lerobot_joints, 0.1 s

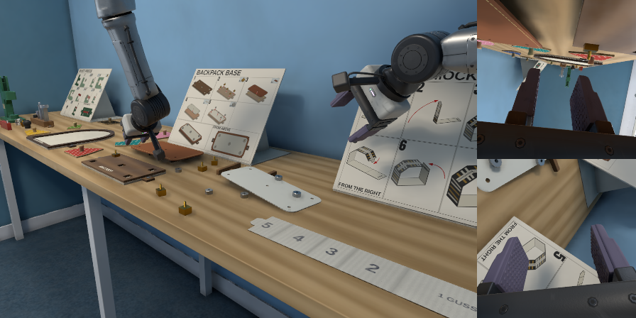R joints -33 11 -49 115 -25 -35 99, 156 55 173, 56 53 -64, 47 44 76, 70. L joints 36 60 -111 70 -17 -54 -21, 341 634 76, 55 63 -56, -75 66 0, 36. Torso joints 649. Base. Camera -513 127 275, 94 21 -27, 22 -98 -1
{"right_j1.pos": -33.0, "right_j2.pos": 11.1, "right_j3.pos": -48.5, "right_j4.pos": 114.9, "right_j5.pos": -24.6, "right_j6.pos": -35.2, "right_j7.pos": 99.2, "right_grip.pos": 74, "left_j1.pos": 35.6, "left_j2.pos": 59.6, "left_j3.pos": -111.5, "left_j4.pos": 69.9, "left_j5.pos": -17.1, "left_j6.pos": -54.3, "left_j7.pos": -21.2, "left_grip.pos": 38, "t1.pos": 649.4, "forward.pos": 0.0, "left.pos": 0.0, "turn_left.pos": 0.0}

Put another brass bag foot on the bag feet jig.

{"right_j1.pos": -33.0, "right_j2.pos": 11.1, "right_j3.pos": -48.5, "right_j4.pos": 115.0, "right_j5.pos": -24.6, "right_j6.pos": -35.3, "right_j7.pos": 99.2, "right_grip.pos": 74, "left_j1.pos": 36.7, "left_j2.pos": 60.0, "left_j3.pos": -114.6, "left_j4.pos": 77.7, "left_j5.pos": -24.5, "left_j6.pos": -59.4, "left_j7.pos": -22.7, "left_grip.pos": 38, "t1.pos": 649.2, "forward.pos": 0.0, "left.pos": 0.0, "turn_left.pos": 0.0}
